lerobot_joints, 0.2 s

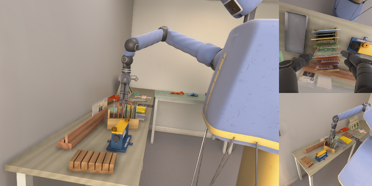R joints 119 34 -121 118 -67 13 61, 674 -162 194, 1 0 -100, -32 95 0, 92, tips 0 -49 176, 15 57 178, -15 72 178. Torso joints 707. Camera 299 844 428, 25 -95 -17, -96 -27 9
{"j1.pos": 118.7, "j2.pos": 34.5, "j3.pos": -121.2, "j4.pos": 118.3, "j5.pos": -66.9, "j6.pos": 13.4, "j7.pos": 61.3, "grip.pos": 60, "thumb_x.pos": 0.0, "thumb_y.pos": -49.4, "thumb_z.pos": 176.2, "index_x.pos": 15.2, "index_y.pos": 56.9, "index_z.pos": 178.3, "middle_x.pos": -15.2, "middle_y.pos": 72.5, "middle_z.pos": 177.8, "t1.pos": 706.5}

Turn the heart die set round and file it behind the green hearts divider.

{"j1.pos": 117.4, "j2.pos": 34.6, "j3.pos": -121.6, "j4.pos": 118.4, "j5.pos": -66.1, "j6.pos": 11.6, "j7.pos": 61.3, "grip.pos": 58, "thumb_x.pos": 0.0, "thumb_y.pos": -47.2, "thumb_z.pos": 176.1, "index_x.pos": 15.2, "index_y.pos": 53.9, "index_z.pos": 178.5, "middle_x.pos": -15.2, "middle_y.pos": 72.8, "middle_z.pos": 177.7, "t1.pos": 706.1}
